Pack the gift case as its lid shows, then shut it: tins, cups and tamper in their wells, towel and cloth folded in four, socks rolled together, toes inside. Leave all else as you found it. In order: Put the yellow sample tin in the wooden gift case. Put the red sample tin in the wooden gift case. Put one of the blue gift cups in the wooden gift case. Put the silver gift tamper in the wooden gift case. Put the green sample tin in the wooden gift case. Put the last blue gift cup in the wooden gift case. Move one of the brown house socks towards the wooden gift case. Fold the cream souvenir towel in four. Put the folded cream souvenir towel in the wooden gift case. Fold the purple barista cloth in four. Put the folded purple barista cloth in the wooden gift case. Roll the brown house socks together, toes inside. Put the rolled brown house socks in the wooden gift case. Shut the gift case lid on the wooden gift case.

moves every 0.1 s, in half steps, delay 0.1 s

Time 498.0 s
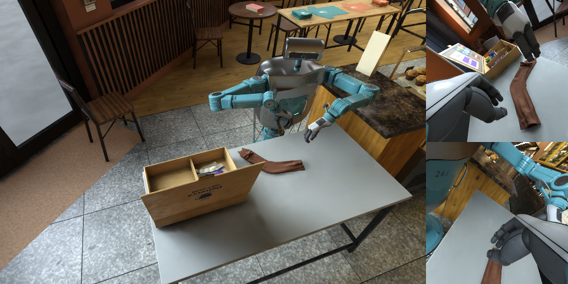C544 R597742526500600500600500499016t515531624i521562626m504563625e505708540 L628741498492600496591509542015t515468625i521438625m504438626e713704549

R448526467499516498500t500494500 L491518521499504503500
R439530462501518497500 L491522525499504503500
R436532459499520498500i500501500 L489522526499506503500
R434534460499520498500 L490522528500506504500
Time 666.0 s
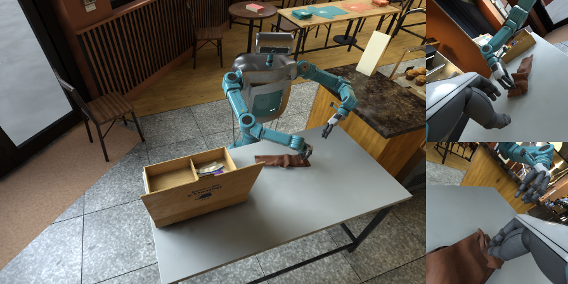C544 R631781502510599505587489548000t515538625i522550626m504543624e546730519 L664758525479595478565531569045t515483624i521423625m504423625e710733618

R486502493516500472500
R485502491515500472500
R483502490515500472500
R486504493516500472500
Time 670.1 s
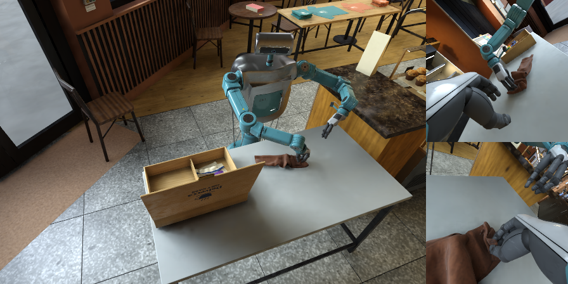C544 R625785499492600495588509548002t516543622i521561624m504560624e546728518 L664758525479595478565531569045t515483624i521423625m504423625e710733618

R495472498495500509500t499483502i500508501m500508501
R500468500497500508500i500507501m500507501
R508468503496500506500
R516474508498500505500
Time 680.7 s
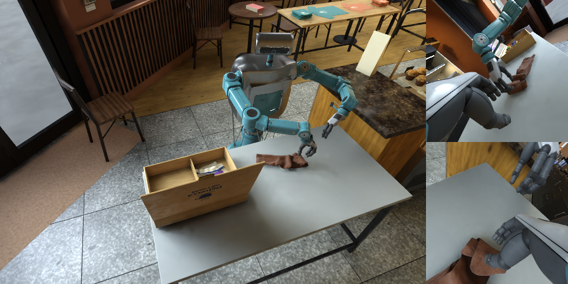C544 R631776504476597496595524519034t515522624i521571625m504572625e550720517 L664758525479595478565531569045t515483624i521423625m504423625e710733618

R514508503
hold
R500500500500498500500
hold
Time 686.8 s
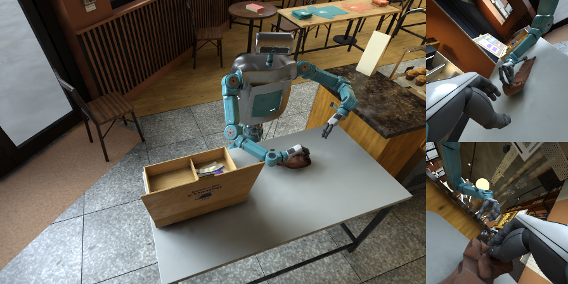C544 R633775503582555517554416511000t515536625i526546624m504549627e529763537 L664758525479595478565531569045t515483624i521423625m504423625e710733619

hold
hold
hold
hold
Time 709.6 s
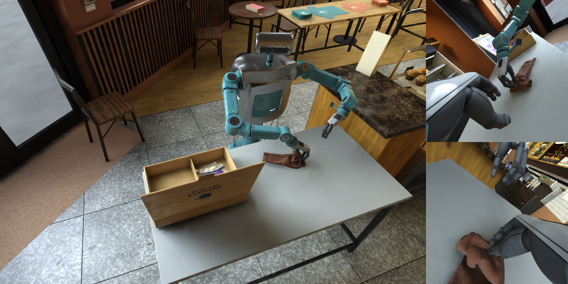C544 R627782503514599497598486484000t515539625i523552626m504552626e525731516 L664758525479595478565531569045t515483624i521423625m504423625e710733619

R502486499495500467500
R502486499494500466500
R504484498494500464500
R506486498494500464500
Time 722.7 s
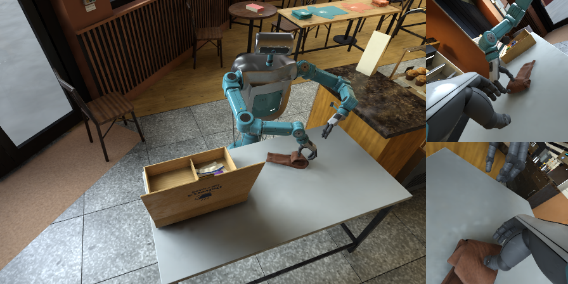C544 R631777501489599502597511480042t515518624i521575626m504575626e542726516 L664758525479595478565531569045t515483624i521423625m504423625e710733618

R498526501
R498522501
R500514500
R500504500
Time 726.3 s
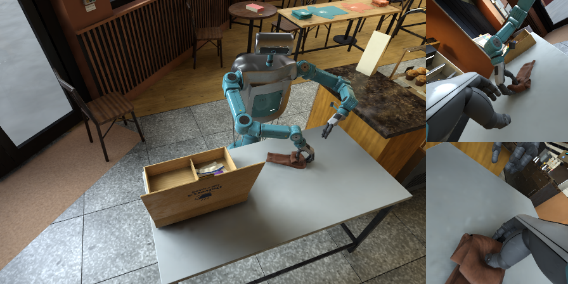C544 R630785501490599502598510480030t515524624i521568626m504569625e540730517 L664758525479595478565531569045t515483624i521423625m504423625e710733618

R494504500t500504500i500494500m500495500
R494502502499500503500t500504500i500494500m500495500
R492502501499500503500t500505500i500494500m500495500
R492504501502500504500t500505500i500493500m500494500
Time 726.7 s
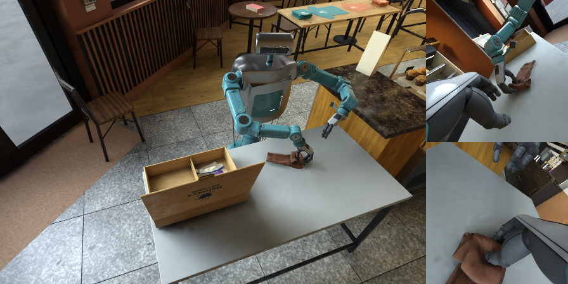C544 R629785502488599502597512480020t515527625i521562626m504563626e540730517 L664758525479595478565531569045t515483624i521423625m504423625e710733619

R494504500t500505500i500493500m500494500
R494504502501500502500t499506500i500492499m500494500
R494504502t499507499i500491498m500494499
R494504500t500503499m500493499
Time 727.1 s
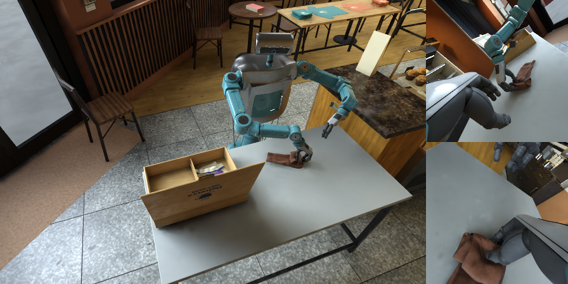C544 R627785502487599503597513480012t515530625i522556627m504558626e539729516 L664758525479595478565531569045t515483624i521423625m504423625e710733618

Ri499496499m500493499
Rm501493499
Rm501493499
Rt500508498i500495498m501497498
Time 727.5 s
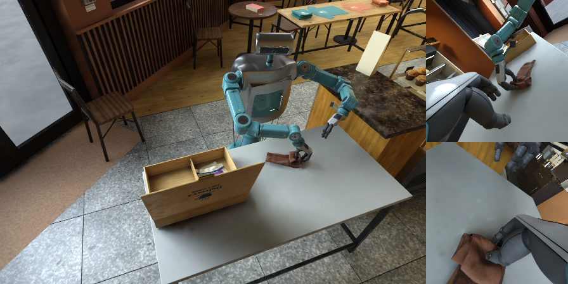C544 R627785502487599503597513480011t515528625i521555626m504553626e539729516 L664758525479595478565531569045t515483624i521423625m504423625e710733618

Rt501515496i499490496m500495497
Rt501522494i499486495m500494496
Rt502523493i499485494m500492496
hold
Rt502522493
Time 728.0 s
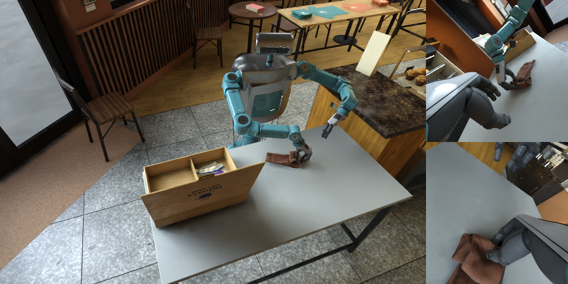C544 R627785502487599503597513480007t515530625i522553626m504552626e539729516 L664758525479595478565531569045t515483624i521423625m504423625e710733618

hold
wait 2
R498504501499500498500
R496498502497500488500
R494490502496500476500
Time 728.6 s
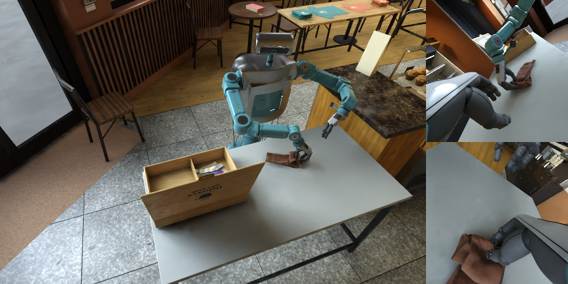C544 R627785502488599502597512480007t516530625i524552626m503552626e538729516 L664758525479595478565531569045t515483624i521423625m504423625e710733618

R490486502494500466500
R490486502493500462500
R488484503493500462500
R488486503493500462500
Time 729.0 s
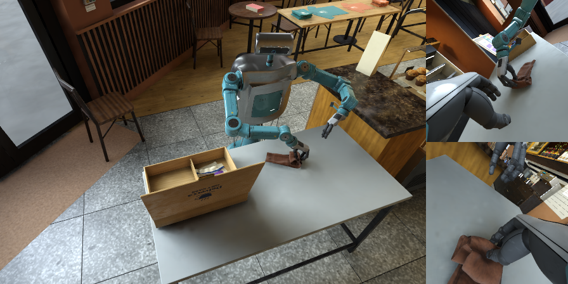C544 R626782502513599497597487480006t516530625i524552626m503552626e526734517 L664758525479595478565531569045t515483624i521423625m504423625e710733618

R488486503493500462500
R488488503492500464500
R487488501492500464500
R486490502493500462500
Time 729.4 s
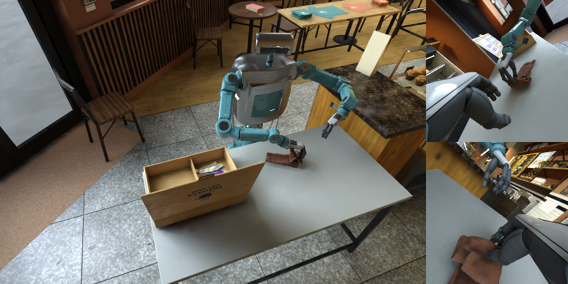C544 R624779502536593492591464481006t516531625i524552626m503552626e514741521 L664758525479595478565531569045t515483624i521423625m504423625e710733619

R484490502493500462500
R484490504494500464500
R486492503493500468500
R488494503494500470500
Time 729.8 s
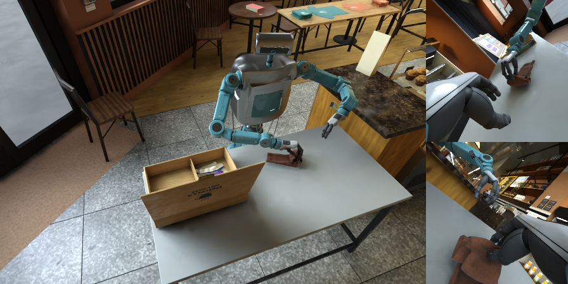C544 R622775503562578487576437484006t516531625i524552626m503552626e504748527 L664758525479595478565531569045t515483624i521423625m504423625e710733619

R488496503496500474500
R490500502495500478500
R496500500497500486500
hold
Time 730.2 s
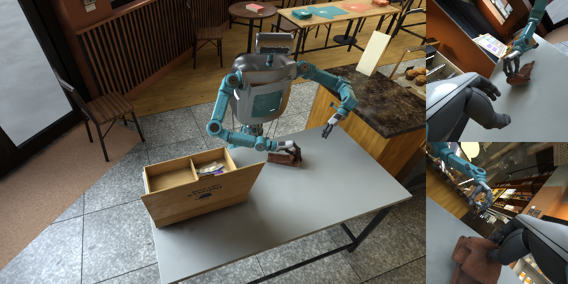C544 R620774503574565485564424487006t516531625i524552626m503552626e500750530 L664758525479595478565531569045t515483624i521423625m504423625e710733619

hold
hold
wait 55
R488498503
R476498505
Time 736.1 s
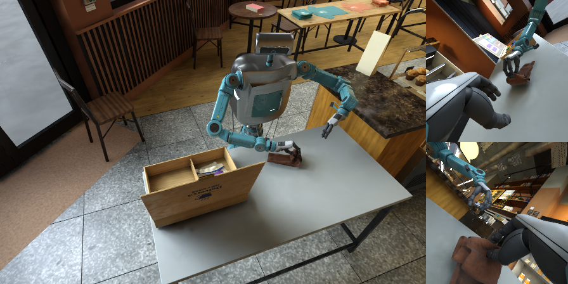C544 R620774503575564484563424487006t516531625i524552626m503552626e500751530 L664758525479595478565531569045t515483624i521423625m504423625e710733618

R468500507
R466502506502500504500
R464506506
R464508506502498504500
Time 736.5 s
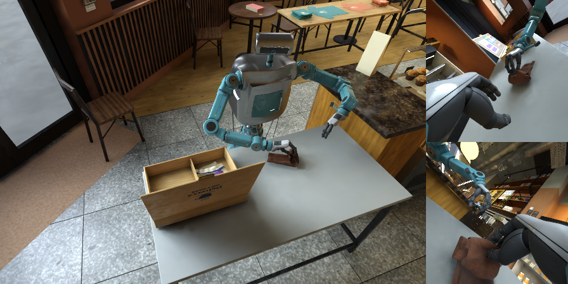C544 R614774504574565485564424487006t516531625i524552626m503552626e495749532 L664758525479595478565531569045t515483624i521423625m504423625e710733619

R466512506500498506500
R469510504502500510500
R474512504503500514500
R478512505503500518500
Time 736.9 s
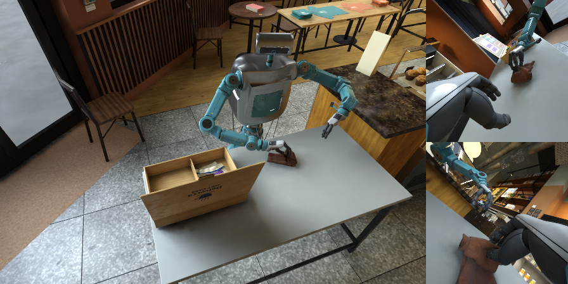C544 R606776506571569486568428486006t516531625i524552626m503552626e488745533 L664758525479595478565531569045t515483624i521423625m504423625e710733619

R484512502505500522500
R488510503506500526500t502522493
R492510501506500530500
R494512502507500532500
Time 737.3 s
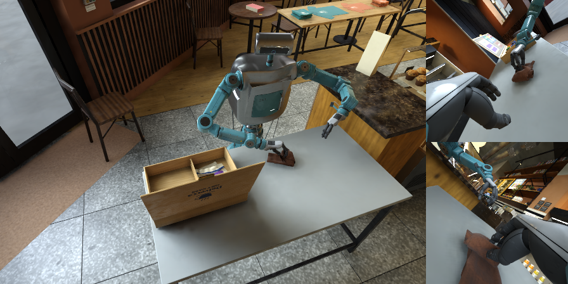C544 R602779506559580488578439484006t515531625i524551626m503552626e487740531 L664758525479595478565531569045t515483624i521423625m504423625e710733619

R496510502507500532500
R498508501506500530500
R500504500503500518500i496487495
hold
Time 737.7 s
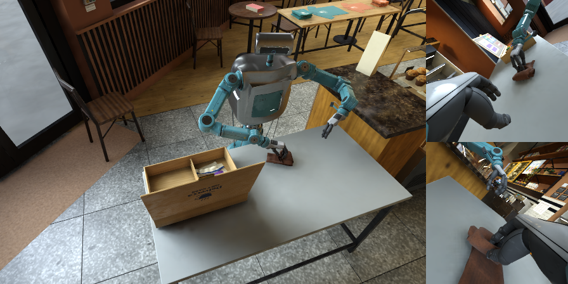C544 R600782507540591492590460482006t515530625i524551625m503552626e490735527 L664758525479595478565531569045t515483624i521423625m504423625e710733618

R500500500501500502500
R500500500t502524492m501492496
Ri496487494
hold
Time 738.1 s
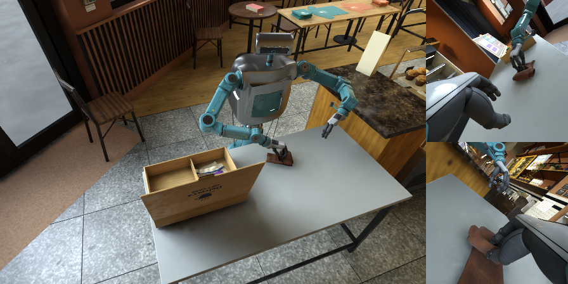C544 R600782507537593492591462481006t515530625i524550626m503551626e490735526 L664758525479595478565531569045t515483624i521423625m504423625e710733618

hold
hold
R498502501502500504500t503523493m502493497
R494504500501500508500t502516495i500495497m501499498
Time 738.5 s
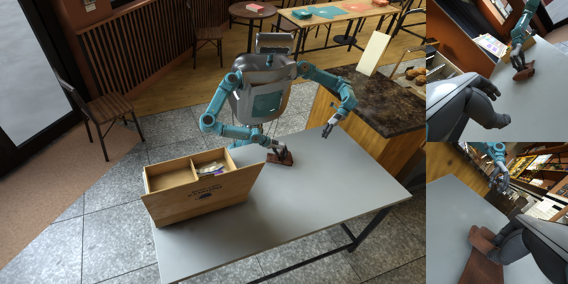C544 R600782507537593493591463481006t514530625i520551626m503551625e490735526 L664758525479595478565531569045t515483624i521423625m504423625e710733618

R492504501502500514500t501504498i501509500m501510499
R492504501503500518500t501496499i501516500m500516500
R494504502504500520500t501493500i501515500m501515500
R494504500505500522500t501493500i500512499m501512500
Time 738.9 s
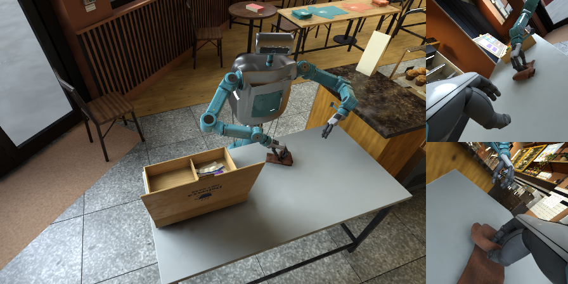C544 R598783507528596494594471481014t515531624i521560626m504560625e492733524 L664758525479595478565531569045t515483624i521423625m504423625e710733618

R494502502505500522500i500508499m500504500
R494502502505500522500t500499500i500505499
R498500501505500524500t500501500i500503500m500498500
R497498499505500524500i500501500m500498500e531476481
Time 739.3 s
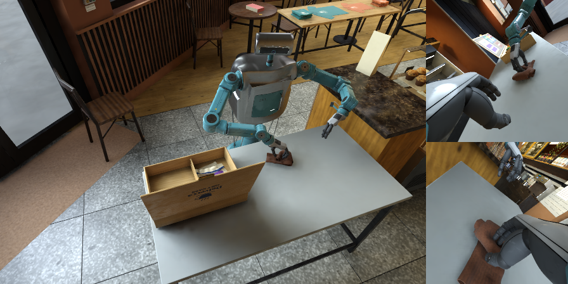C544 R596784508510599498597489480032t515524624i521572624m504570625e496730521 L664758525479595478565531569045t515483624i521423625m504423625e710733618

R500496500505500522500i500499501m500498500
R502496499503500518500m500498500
R502498499503500512500i500498501
Ri500497500
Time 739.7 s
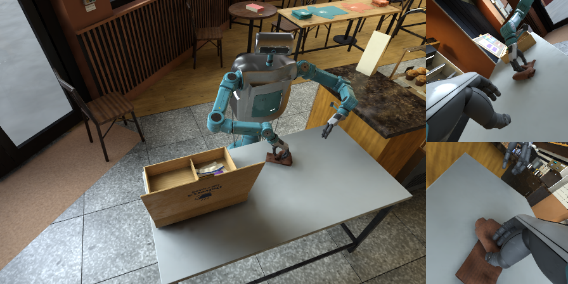C544 R596783508497600501598503480030t516525624i521572625m504569625e502726518 L664758525479595478565531569045t515483624i521423625m504423625e710733619

Ri500497500m500499500
hold
Ri500498500
Ri500498500
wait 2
R500496500500500504500
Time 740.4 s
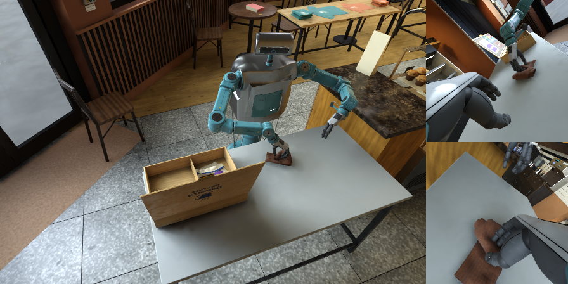C544 R596782508495600501598505480027t516525624i521568625m504567625e503725517 L664758525479595478565531569045t515483624i521423625m504423625e710733619

R500488500500500506500i500499500m500501500
R502482499501500508500
R504476498502500510500
R504472498501500508500
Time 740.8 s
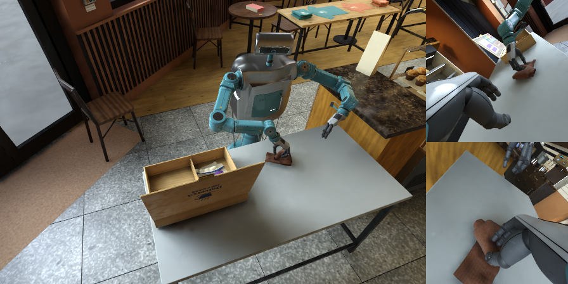C544 R596780508490599502597510480027t516525624i521568625m504568625e505724516 L664758525479595478565531569045t515483624i521423625m504423625e710733618

R504470500502500506500i500501500
R504470500
R506470498
R506474498
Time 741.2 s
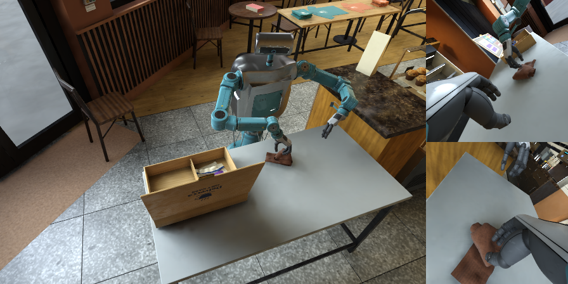C544 R597774508487599503597514480028t516526624i521568625m504568625e507720515 L664758525479595478565531569045t515483624i521423625m504423625e710733619

R506480500
R506488500
hold
hold
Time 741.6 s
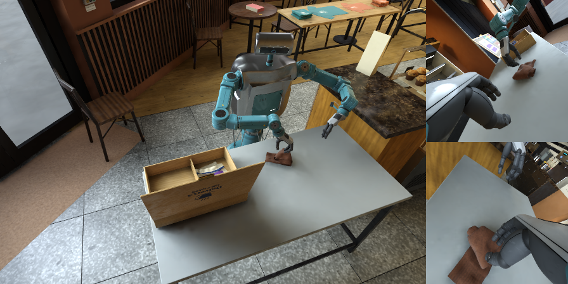C544 R598770507487599503597514480028t516526624i521568625m504568625e509718514 L664758525479595478565531569045t515483624i521423625m504423625e710733619

hold
R511500500t499495500i500505500m500505500
R523500499t499491500i500508500m500509500
R538502497
R544506497t500495500i500504500m500504500
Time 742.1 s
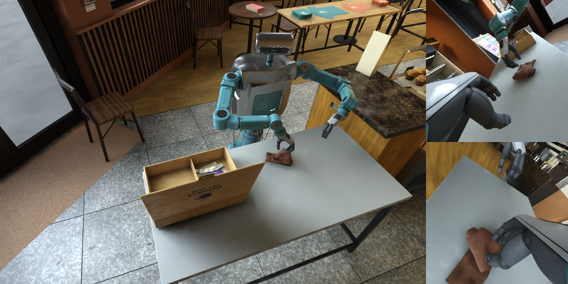C544 R599770507487599503597514480033t515523624i521571626m504571625e511718514 L664758525479595478565531569045t515483624i521423625m504423625e710733619

R540516497499500498500e537502496
R531524496498500496500
R517528495498500494500
R508532499
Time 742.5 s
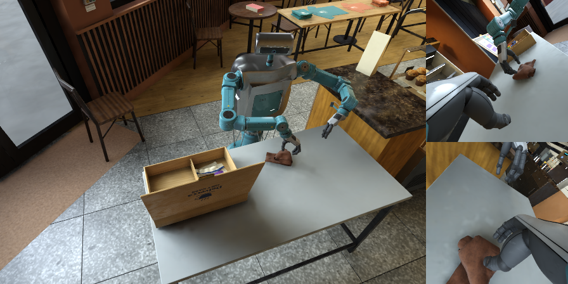C544 R609773506487599503597513480045t515517624i521576626m504577625e519719513 L664758525479595478565531569045t515483624i521423625m504423625e710733618

R502534499498500496500
R500534500
R500530500
R498526501
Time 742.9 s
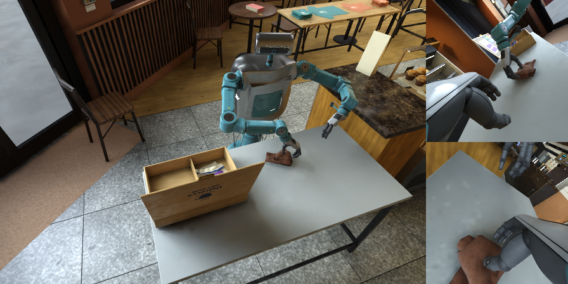C544 R610780506490599502597510480045t515517624i521576626m504577625e519724514 L664758525479595478565531569045t515483624i521423625m504423625e710733619

R500520500
R500516500
R500510500
hold
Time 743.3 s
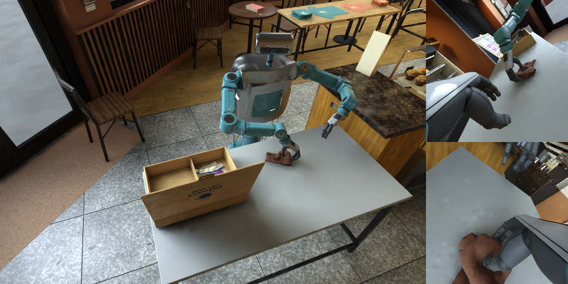C544 R610784506490599502598510480045t515517624i521576626m504577625e519726514 L664758525479595478565531569045t515483624i521423625m504423625e710733619

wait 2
R496504502t500504500i500497500m500497500
R492504501t500506500i500495500m500495500
R492504501i500495500m500495500
R492504501t500504500i500494500m500495500
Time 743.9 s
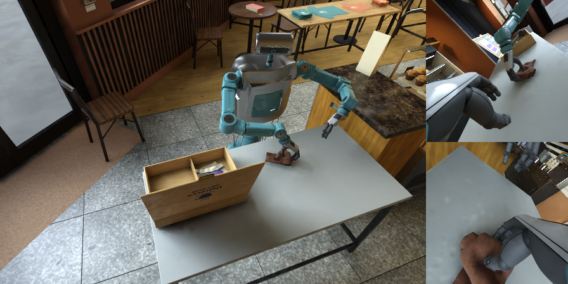C544 R609784506490599502597510480042t515518624i521575626m504575625e519726514 L664758525479595478565531569045t515483624i521423625m504423625e710733619

R492504501501500502500t500504500i500494500m500495500
R492504501i500494500m500495500
R494504502501500502500t500503500i500494500m500495500
R494506502501500502500t500503500i500494500m500495500
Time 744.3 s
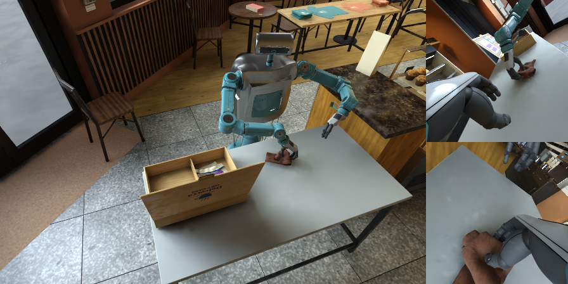C544 R608784506489599502597511480029t515524624i521567626m504568625e518726514 L664758525479595478565531569045t515483624i521423625m504423625e710733619

R493506503501500502500t500503501i500493500m500495500
R490506502501500502500t500503501i500493500m500495500
R492506501501500502500t500504500i500492499m500494500
R492506501502500504500t500506500i500491499m500494500
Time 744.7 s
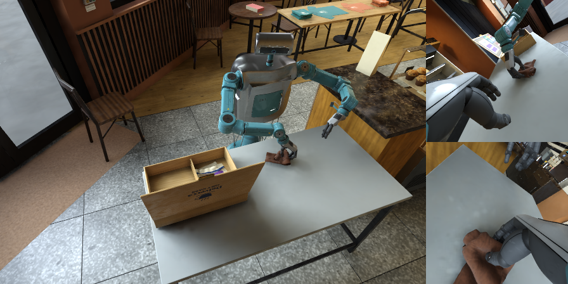C544 R607784507488599502597512480021t515526625i521562626m504563626e517726514 L664758525479595478565531569045t515483624i521423625m504423625e710733619

R490506502t500507499i500491499m500494499
R490508502i500493499m500494499
R492506501t500502500i500493499m500494500
R494506500500500500500i499497499m500494500
